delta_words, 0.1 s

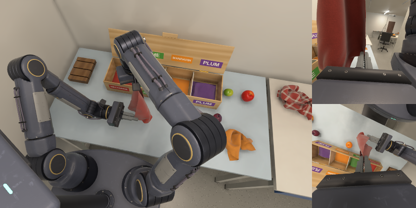R -74 626 371, 0 100 0, -97 0 -26, 3. L -94 821 321, 98 0 -20, -20 -1 -98, 2. Base. Camera 1003, 0 90 43, 100 0 0

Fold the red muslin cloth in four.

R right 0 open 2 L right 0 close 2
